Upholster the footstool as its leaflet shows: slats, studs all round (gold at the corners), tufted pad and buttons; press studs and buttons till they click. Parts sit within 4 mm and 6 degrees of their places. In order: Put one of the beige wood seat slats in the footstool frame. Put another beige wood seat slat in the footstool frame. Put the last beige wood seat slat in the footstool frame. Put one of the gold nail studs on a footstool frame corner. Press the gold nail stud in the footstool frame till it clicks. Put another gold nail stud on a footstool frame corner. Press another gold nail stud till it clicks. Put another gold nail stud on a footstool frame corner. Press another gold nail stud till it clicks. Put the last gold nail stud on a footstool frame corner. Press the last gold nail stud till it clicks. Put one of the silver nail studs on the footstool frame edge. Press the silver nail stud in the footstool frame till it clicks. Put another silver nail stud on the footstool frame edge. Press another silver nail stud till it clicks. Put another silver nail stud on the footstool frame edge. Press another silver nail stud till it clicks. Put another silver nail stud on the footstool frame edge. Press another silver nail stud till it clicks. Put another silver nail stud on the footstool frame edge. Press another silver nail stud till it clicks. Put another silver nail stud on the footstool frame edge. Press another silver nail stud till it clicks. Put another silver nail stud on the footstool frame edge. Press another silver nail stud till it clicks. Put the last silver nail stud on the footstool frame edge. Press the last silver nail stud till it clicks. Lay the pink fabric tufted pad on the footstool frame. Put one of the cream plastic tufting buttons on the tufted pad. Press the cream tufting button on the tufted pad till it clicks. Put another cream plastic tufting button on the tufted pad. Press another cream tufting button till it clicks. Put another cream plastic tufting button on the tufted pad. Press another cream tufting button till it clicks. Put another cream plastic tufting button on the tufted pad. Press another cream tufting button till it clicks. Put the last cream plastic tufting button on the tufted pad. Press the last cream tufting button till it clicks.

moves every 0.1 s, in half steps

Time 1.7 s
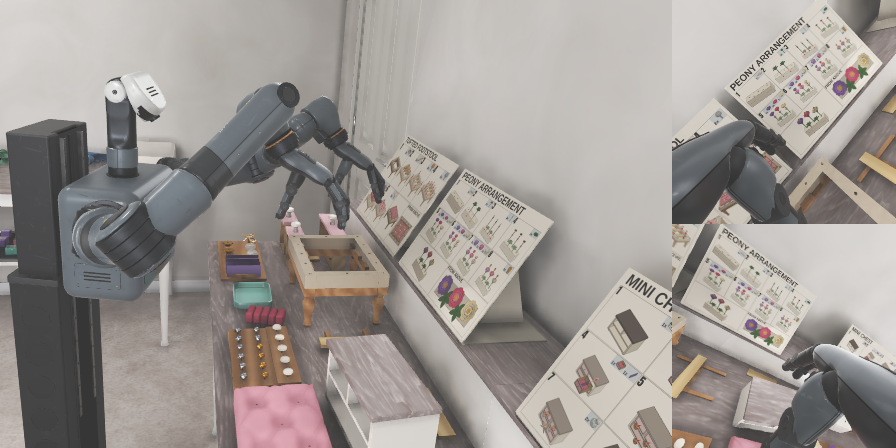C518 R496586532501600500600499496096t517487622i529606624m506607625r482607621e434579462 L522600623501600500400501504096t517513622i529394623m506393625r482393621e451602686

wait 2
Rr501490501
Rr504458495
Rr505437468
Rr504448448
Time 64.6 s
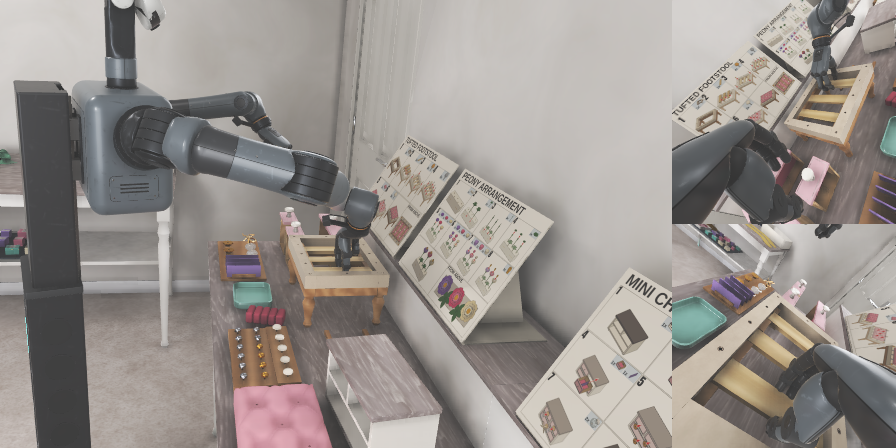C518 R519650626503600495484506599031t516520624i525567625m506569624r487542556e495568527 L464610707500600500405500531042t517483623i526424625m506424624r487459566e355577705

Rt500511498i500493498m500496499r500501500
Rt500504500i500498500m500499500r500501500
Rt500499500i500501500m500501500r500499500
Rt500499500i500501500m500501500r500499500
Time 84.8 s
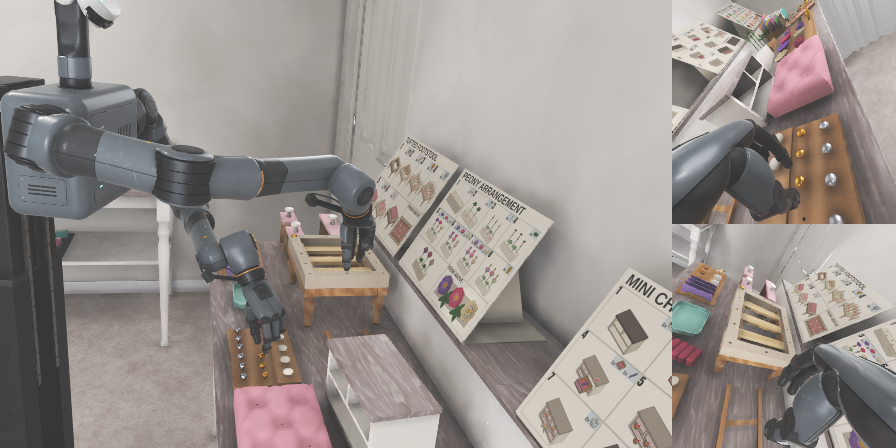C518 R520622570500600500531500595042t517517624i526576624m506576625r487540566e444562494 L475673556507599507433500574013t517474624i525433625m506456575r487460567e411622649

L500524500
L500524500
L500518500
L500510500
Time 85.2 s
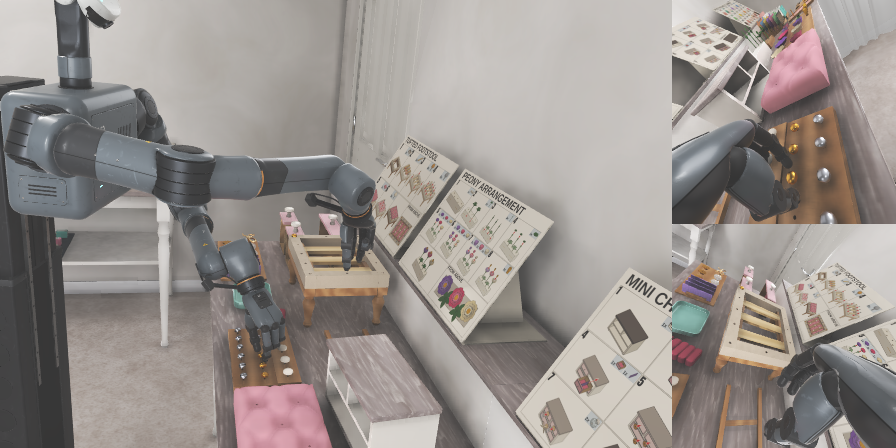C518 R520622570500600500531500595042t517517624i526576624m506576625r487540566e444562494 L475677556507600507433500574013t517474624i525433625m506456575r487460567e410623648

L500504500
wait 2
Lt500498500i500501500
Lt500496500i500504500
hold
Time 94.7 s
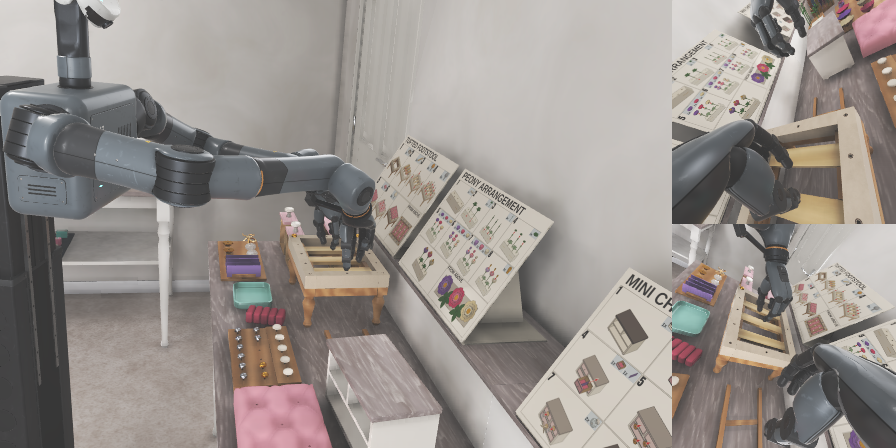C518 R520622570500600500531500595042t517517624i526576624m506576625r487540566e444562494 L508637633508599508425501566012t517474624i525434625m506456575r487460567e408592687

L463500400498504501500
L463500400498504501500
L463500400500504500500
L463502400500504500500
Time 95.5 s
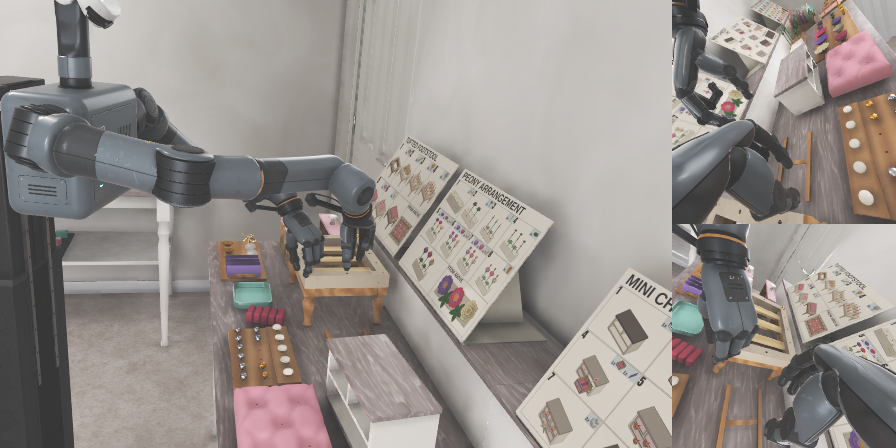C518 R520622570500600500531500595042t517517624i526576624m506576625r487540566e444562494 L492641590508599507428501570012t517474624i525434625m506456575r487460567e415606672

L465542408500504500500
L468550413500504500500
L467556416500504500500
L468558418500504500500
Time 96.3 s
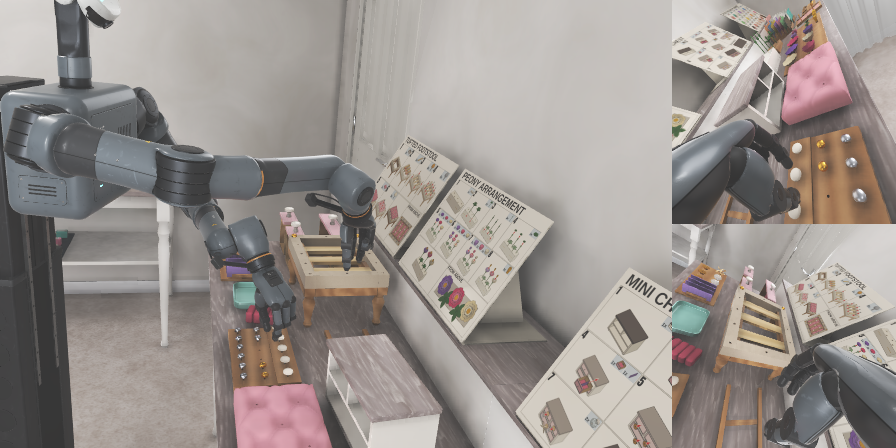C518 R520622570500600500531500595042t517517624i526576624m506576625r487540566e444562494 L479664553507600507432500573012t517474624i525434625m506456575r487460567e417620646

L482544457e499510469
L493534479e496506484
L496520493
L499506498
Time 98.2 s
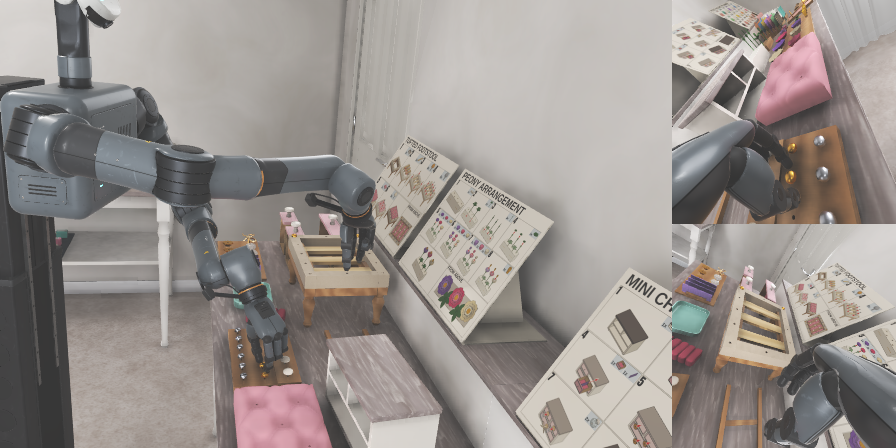C518 R520622570500600500531500595042t517517624i526576624m506576625r487540566e444562494 L477678547507600507433500574011t517473624i525434625m506456575r487460567e415623640

Lt500495500i500504500
Lt500495500i500505500
Lt500496500
Lt500495500i500505500
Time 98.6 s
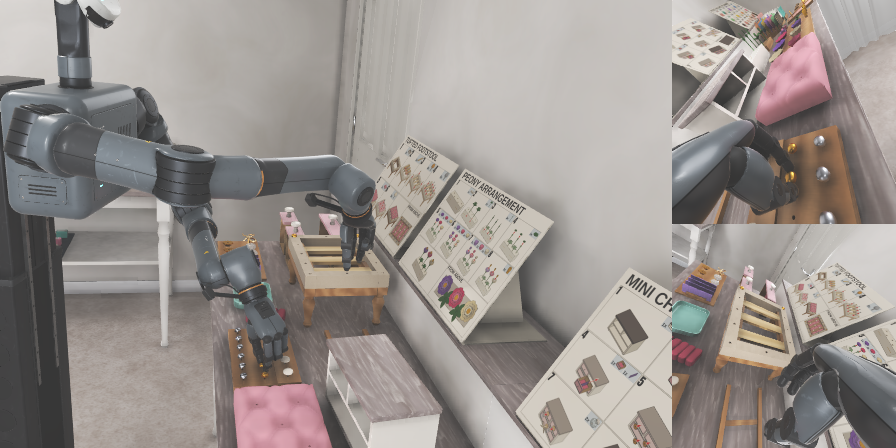C518 R520622570500600500531500595042t517517624i526576624m506576625r487540566e444562494 L477678547507600507433500574003t517468624i525439625m506456575r487460567e415623640

Lt500498499i500503499
Lt501494498i500506498m500500498r500500498
L498502501t501490497i499510496m500500497r500500497
Lt501490497m500500497
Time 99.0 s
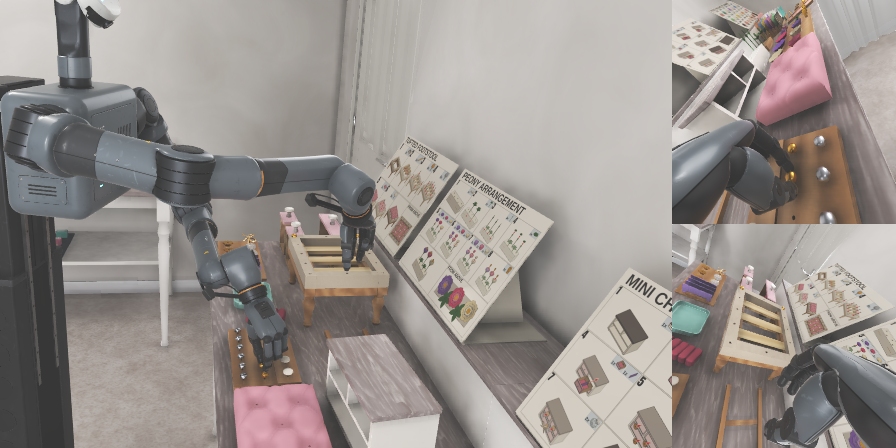C518 R520622570500600500531500595042t517517624i526576624m506576625r487540566e444562494 L477678547507600507433500574001t516466623i525440625m506456573r487460565e415623640

R499490498 L498490501t502490497i499511496m500500497r500500497
R498474492 L500474500m500500497r500500497
R497478472 L509456509m500500497r500500497
R494502442 L525446525500498500500m500500497r500500497
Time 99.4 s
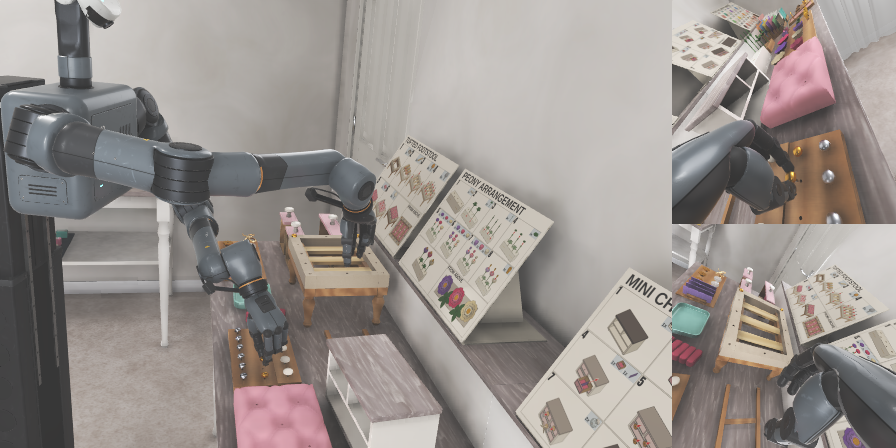C518 R520619567500600500531500595042t517517624i526576624m506576625r487540566e443561491 L478673547507600507433500574000t516465623i525440625m506456569r487460561e416622641

R492518430 L543446543500496500500
R494518442 L560452559500496500500m500500497r500499497
R497512465 L571456571500494500500
R501504488 L574458576500494500500m500500497r500499498
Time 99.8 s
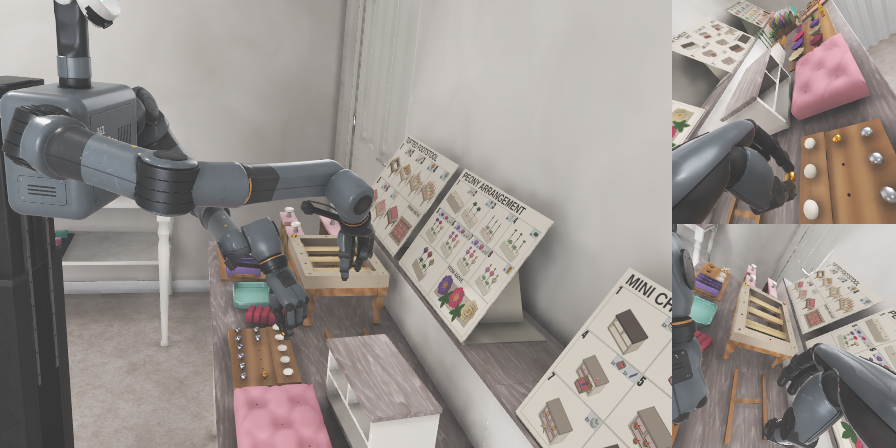C518 R519622555500600501531499595042t517517624i526576624m506576625r487540566e440563484 L489662559507599507431500572000t516465623i525440625m506456566r487459558e420617649

L573458574500494500500e529464537
R498500501 L572458573500494500500
L572458573500496500500m500499499r500499499
L572458573500496500500
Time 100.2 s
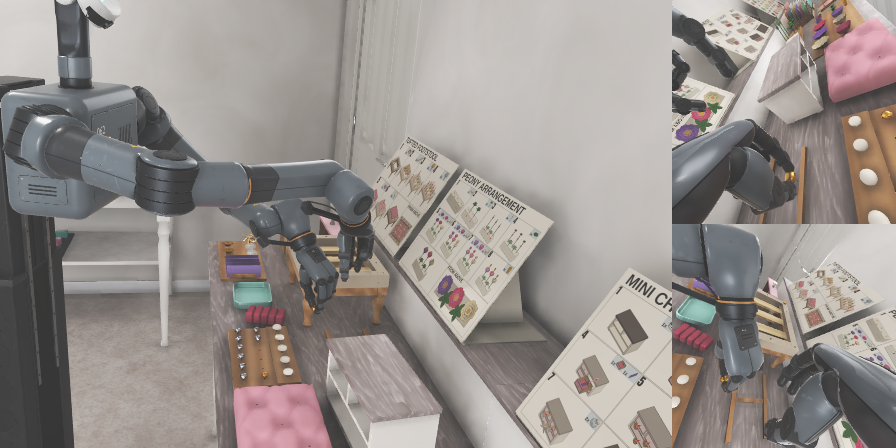C518 R519622555500600500531500595042t517517624i526576624m506576625r487540566e440563483 L503654573507600507428500570001t516465623i525440625m506456564r487458557e426609656

L572460573500494500500
L574458572500494500500
L571460571500494500500
L572458573502494499500
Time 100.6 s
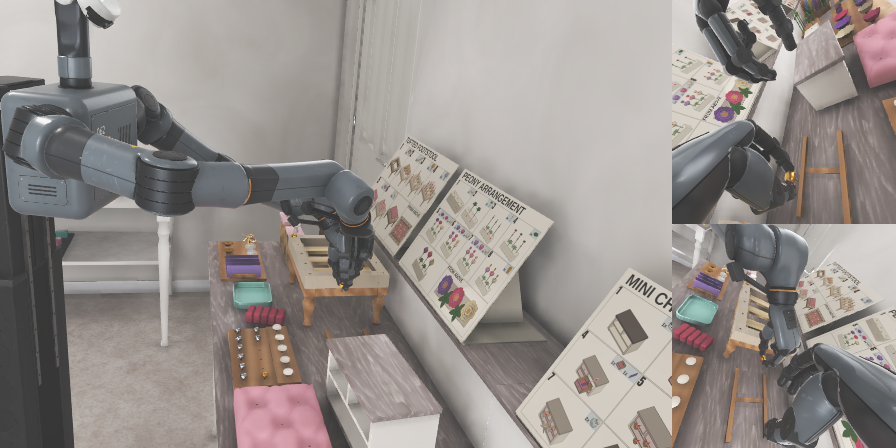C518 R519622555500600500531500595042t517517624i526576624m506576625r487540566e440563483 L521644591506600507425500566001t516465623i525440625m506455563r486457556e431602660

L572460573502494499500
L573460574500494500500
L572468573500494500500
L569478570
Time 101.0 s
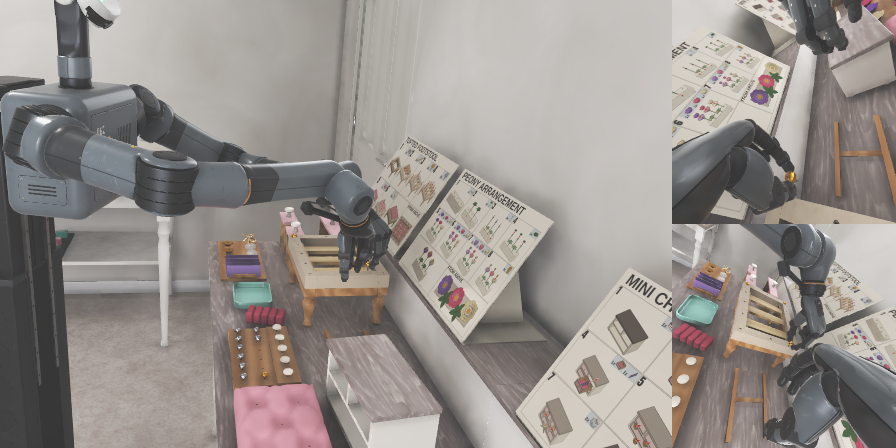C518 R519622555500600500531500595042t517517624i526576624m506576625r487540566e440563483 L536636607506600508422500563001t516465623i525440625m506455563r486457556e437594661

L556492559502496499500t504491497
L535508536
L518514517
hold
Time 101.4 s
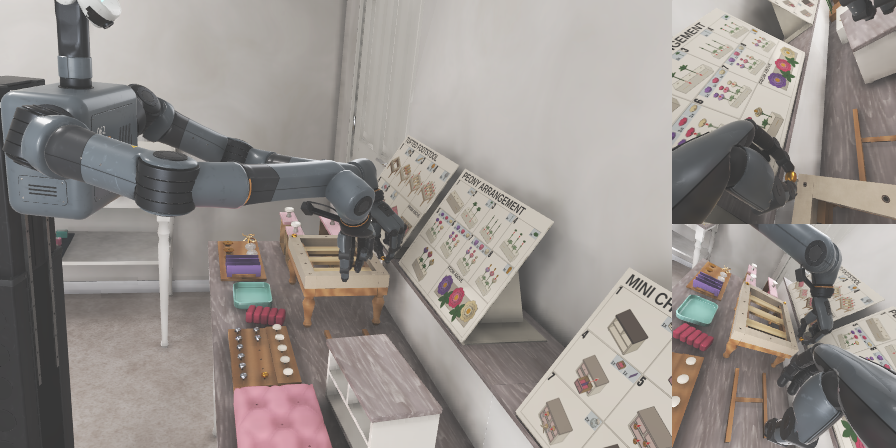C518 R519622555500600500531500595042t517517624i526576624m506576625r487540566e440563483 L545637616506600508421499562001t517466623i525440625m506455563r486457556e440591658

hold
hold
hold
hold
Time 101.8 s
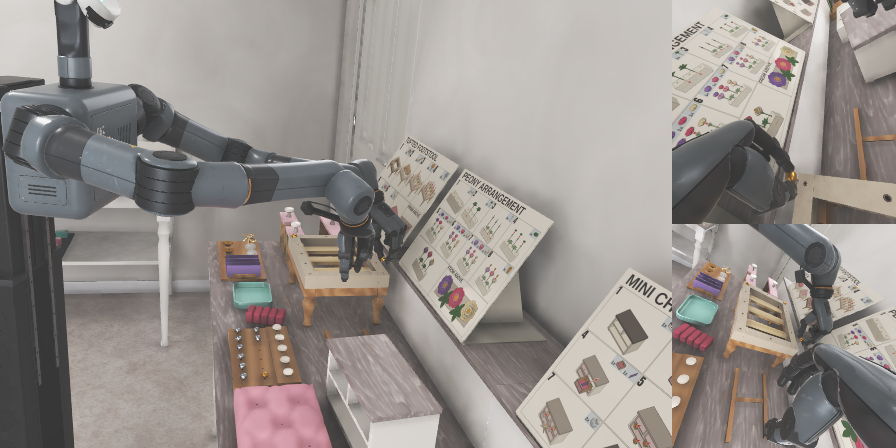C518 R519622555500600500531500595042t517517624i526576624m506576625r487540566e440563483 L545637616506599508421500562001t517466623i525440625m506455563r486457556e440591658

L501508502496500497500
L501516502495500496500
L501518502
L500516500
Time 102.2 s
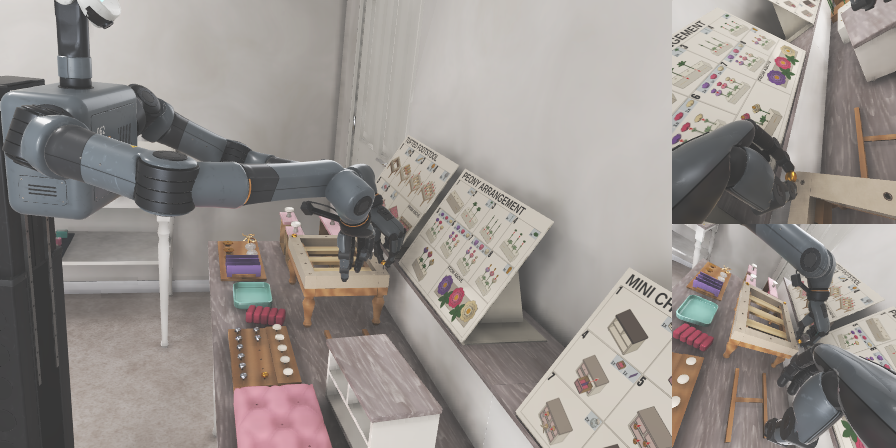C518 R519622555500600500531500595042t517517624i526576624m506576625r487540566e440563483 L545640616508599506421502562001t517466623i525440625m506455563r486457556e439592658

L500516500
L499514498
L499512498
L500510500
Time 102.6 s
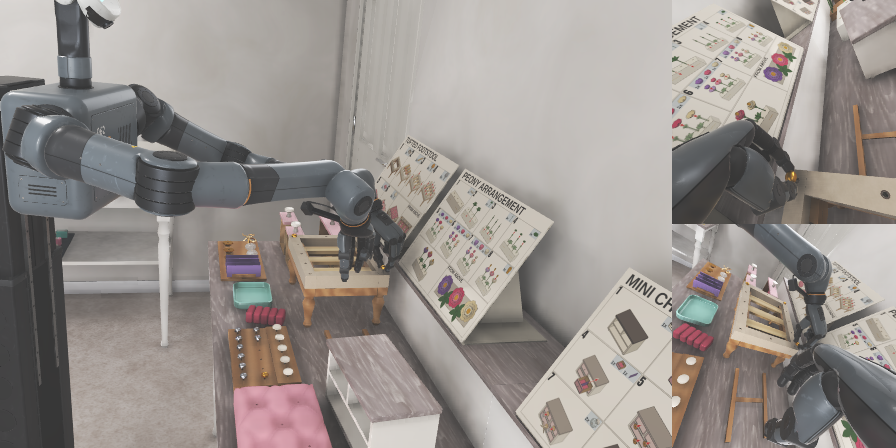C518 R519622555500600500531500595042t517517624i526576624m506576625r487540566e440563483 L545643616508599506421502562001t517466623i525440625m506455563r486457556e439593657

L500506500
hold
hold
L500502500t502493498i499508497
L500504500t501498499i500503499
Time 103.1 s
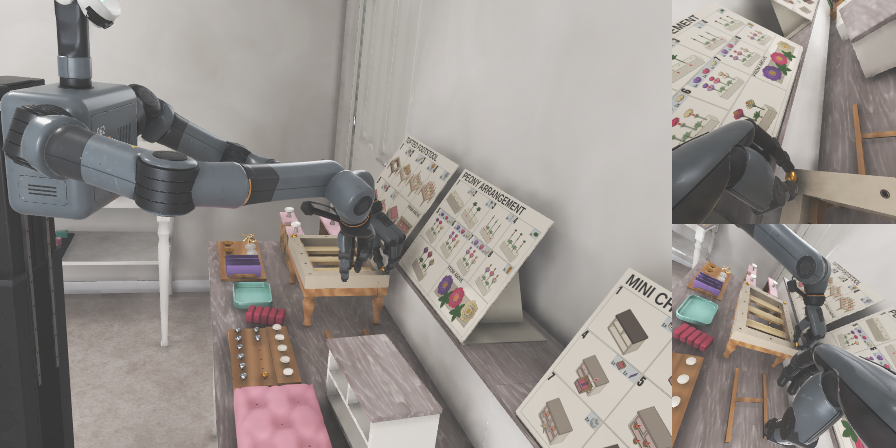C518 R519622555500600500531500595042t517517624i526576624m506576625r487540566e440563483 L545644616508599506421502562001t517466623i525440625m506455563r486457556e439594657

Lt500501500i500499500
L498496501t500501500i500498500
L498484501t500501500i500498500
L497476504t500502500i500498500
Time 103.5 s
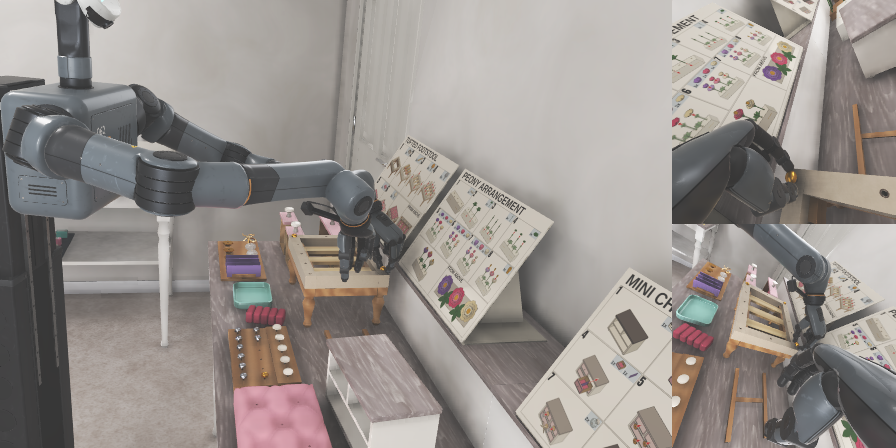C518 R519622555500600500531500595042t517517624i526576624m506576625r487540566e440563483 L545643616508599506421502562004t517468623i525438625m506455563r486457556e439594657

L489482510t500505500i500496500m500500502r500501502
L479494520t500505500i500496500m500501506r500501505
L480504522t500504500m500500506r500501505
L487506514m500500506r500501506
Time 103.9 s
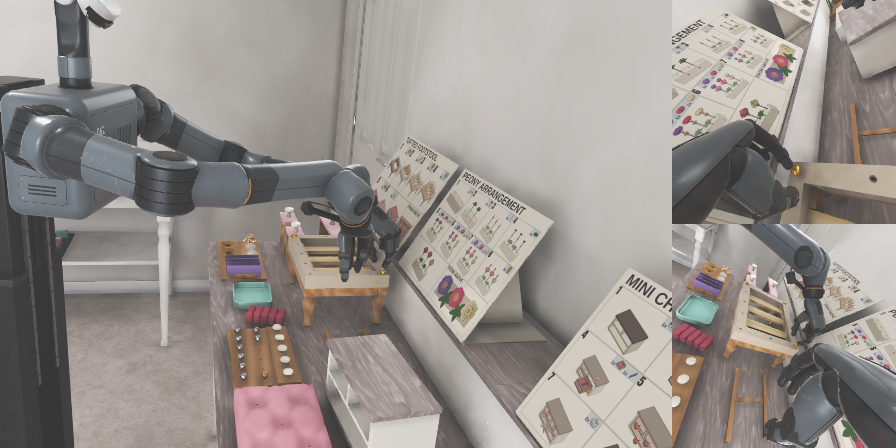C518 R519622555500600500531500595042t517517624i526576624m506576625r487540566e440563483 L542641619508599507421502562011t517473623i525434625m506456568r487459561e436594661

L494514506i500499500m500500506r500501505
L500522500r500501504
L501526497
L498530501m500500501r500500501
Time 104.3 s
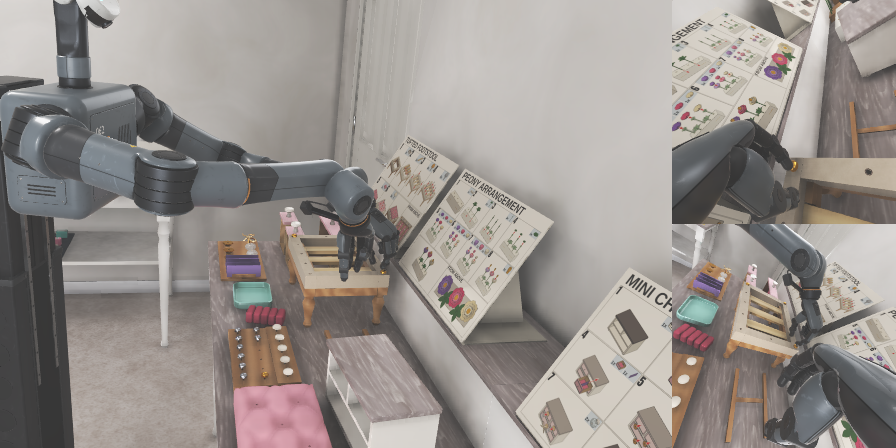C518 R519622555500600500531500595042t517517624i526576624m506576625r487540566e440563483 L542642620509599506422503562011t517473623i525436624m506456574r487460566e435595662

L497530504i500496501r500500501
Li500494502
hold
Li501492503
L497524504i501491503
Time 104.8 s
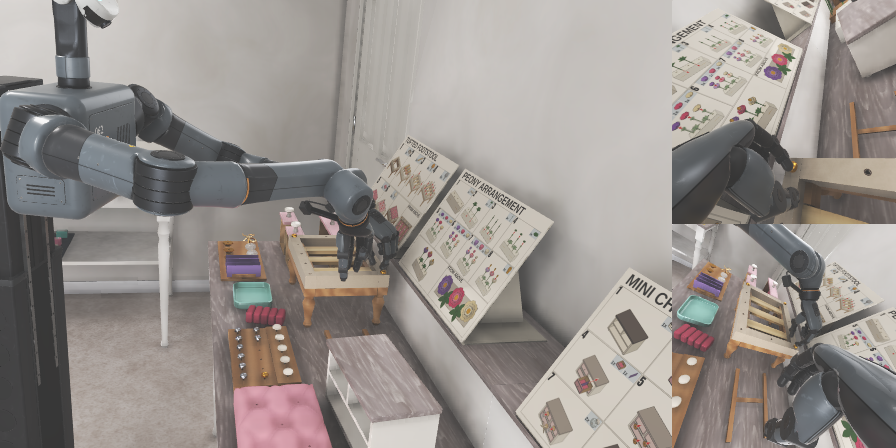C518 R518622555500600500531500595042t517517624i526576624m506576625r487540566e440563483 L542643620510599505422505562010t517473623i525438624m506456575r487460567e435595661

L497510504
L496494500i501490503
L484482479i501491502
L468476452501502502500e491498514
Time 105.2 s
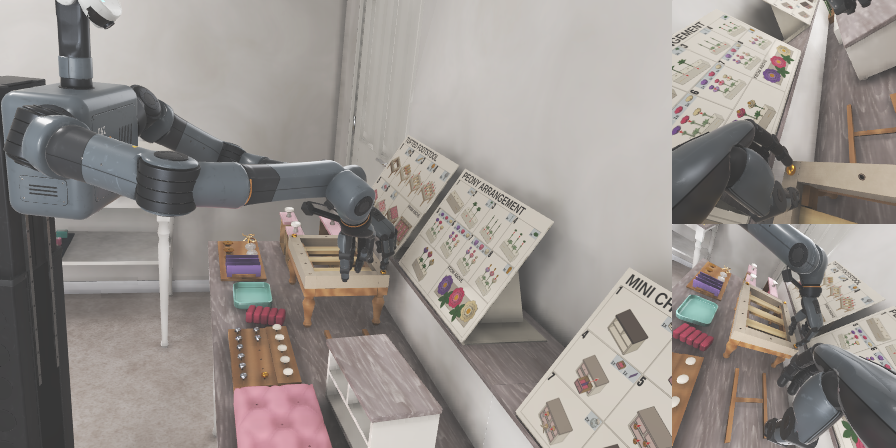C518 R519622555500600500531500595042t517517624i526576624m506576625r487540566e440563483 L539641617508599506422503562015t517473623i526428627m506456575r487460567e435595663

L448486432500504500500i500502499
L439502424500504500500i499505498
L436516418501506502500i499505499
L439518419501506502500
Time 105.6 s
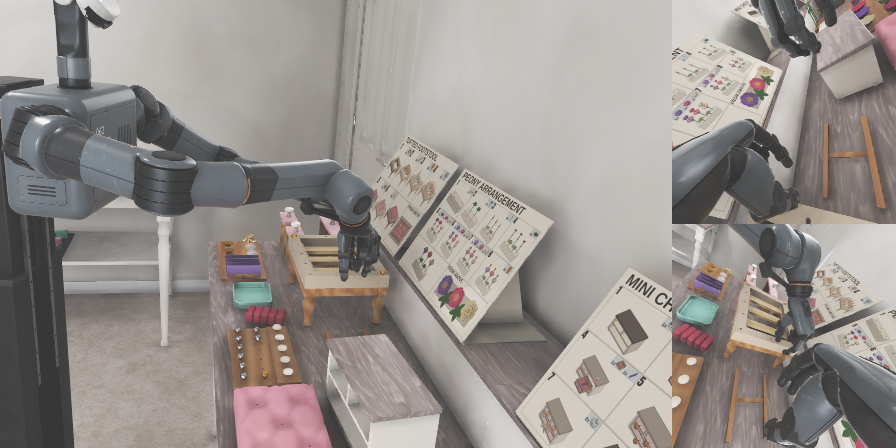C518 R519622555500600500531500595042t517517624i526576624m506576625r487540566e440563483 L526641600508599506424502565013t517474623i525432625m506456575r487460567e431598664

L438520417501504502500i500502500
L439518419500504500500
R500500500 L436522418500506500500
L437524420501506502500
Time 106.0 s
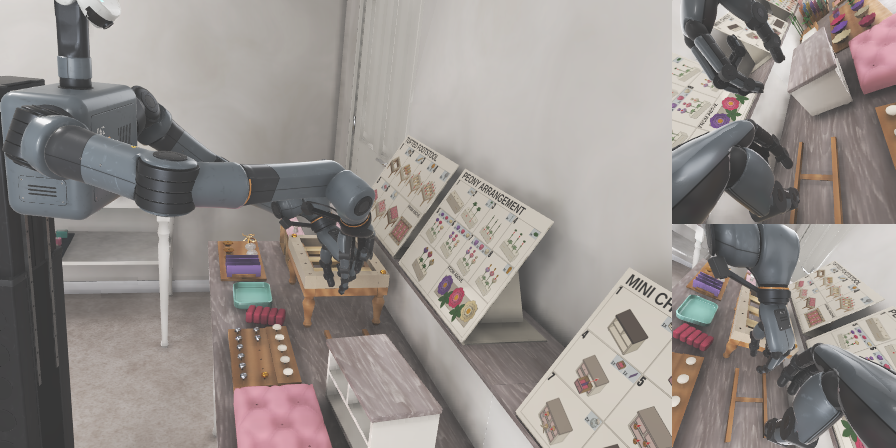C518 R519622555500600500531500595042t517517624i526576624m506576625r487540566e440563484 L513646583508599506426502567012t517474623i525433625m506456575r487460567e429605660

L439528419501506502500
R500500500 L439532419
L439536419500504500500
L440540421500506500500
